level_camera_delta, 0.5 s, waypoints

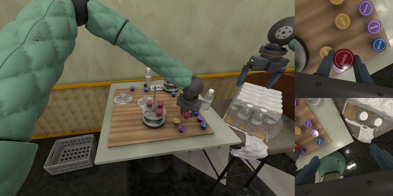R 474 264 459, 0 100 0, 99 0 -14, 110. L 215 454 471, 13 97 20, 84 0 -55, 41. Base. Camera 566, 0 59 81, 100 1 0

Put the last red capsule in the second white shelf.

R500500500500500500500 L375444449500560500497 B500500500
